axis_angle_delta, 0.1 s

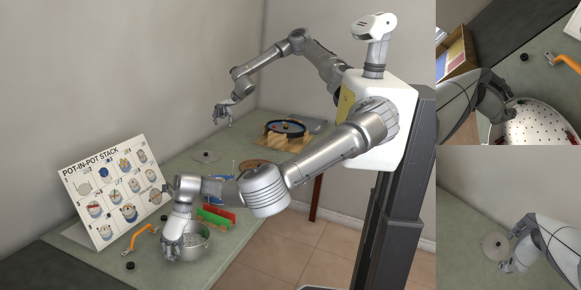R 586 -473 221, -1 0 -100, 91 -42 -1, 36, tips 13 15 134, 17 87 136, 7 47 80, -11 43 72. L 640 281 41, -10 -29 -95, -30 -90 30, 25, tips 15 -30 134, 26 -71 135, 7 -71 135, -11 -43 71. Base. Camera 404 1230 822, 11 -92 -39, -99 -13 4

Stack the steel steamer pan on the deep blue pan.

right position: 0.0 0.0 0.0; thumb: 0.0 0.0 0.0; index: 0.0 0.0 0.0; middle: 0.0 0.0 0.0; ring: 0.0 0.0 0.0
left position: -0.1 0.0 -0.8; rotation: 0.29 -0.95 0.11 0.1; thumb: 0.0 0.0 0.0; index: 0.0 -0.1 0.1; middle: 0.0 0.0 0.0; ring: 0.0 0.0 0.0
base: 0.0 0.0 0.0
